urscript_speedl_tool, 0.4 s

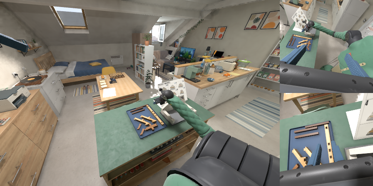R 161 575 730, -30 78 54, 88 1 48, 29. L -288 23 213, 81 53 26, 36 -9 -93, 110. Base. Camera 1611, 0 53 84, 100 0 0

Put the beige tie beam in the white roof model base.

speedl(in_tool([-0.131, 0.002, 0.167, -0.07, -0.08, 0.05]), a=5) # right
rq_move(189) # right
speedl(in_tool([0.000, 0.000, 0.000, 0.00, 0.00, 0.00]), a=5) # left
rq_move(0) # left
set_base([0.000, 0.000, 0.000])
